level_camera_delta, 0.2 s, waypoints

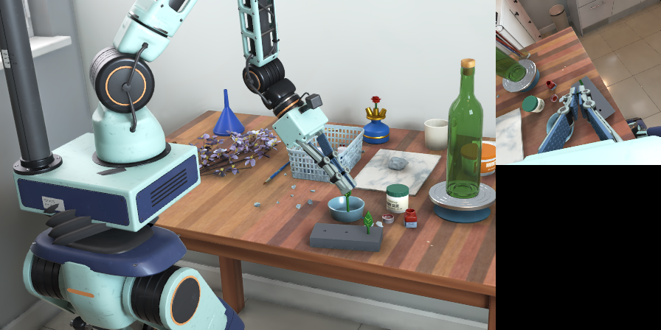R 154 623 1381, 54 75 -38, -60 2 -80, 4. Base. Camera 745, -3 38 92, 100 7 0

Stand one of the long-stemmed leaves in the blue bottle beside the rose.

R513483543507483500496 B500500500
